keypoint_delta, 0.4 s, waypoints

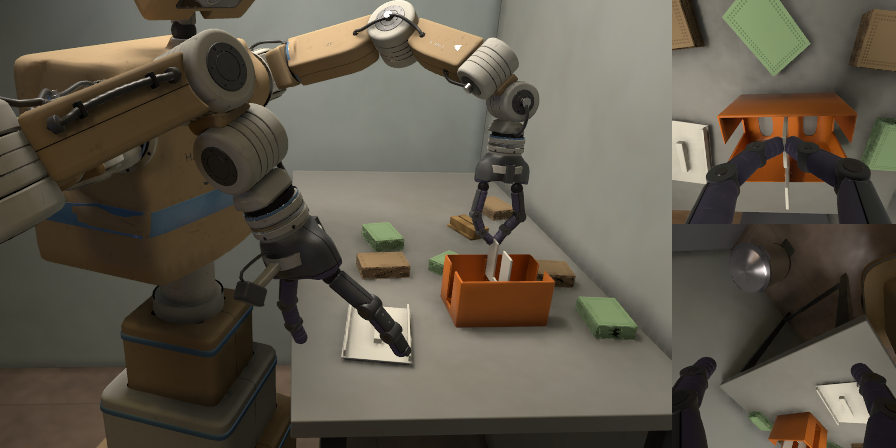R 22 356 539, 44 90 5, -73 33 60, 126, tips 0 -72 146, 0 72 147. L 291 405 944, -3 99 -14, 100 4 8, 0, tips 0 8 145, 0 -6 146. Base. Camera 533, 1 38 92, 100 -3 0

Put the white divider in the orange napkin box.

R500500500t500500500i500500500 L502539500498500501498500501t500484492i500525486 B500500500
